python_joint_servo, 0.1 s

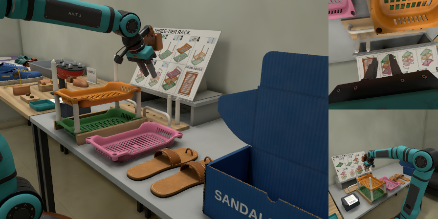R joints -12 -17 117 7 47 -12, 583 135 984, 51 21 -84, -36 93 1, 32. Base. Camera 91 -925 1195, 44 85 -29, 89 -46 1
arm.servo_j([-0.214, -0.298, 2.041, 0.127, 0.827, -0.214])
arm.gripper.move(0.032)
base.move(0.000, 0.000, 0.000)

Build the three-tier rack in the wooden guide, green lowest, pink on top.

arm.servo_j([-0.139, -0.222, 2.047, 0.135, 0.773, -0.252])
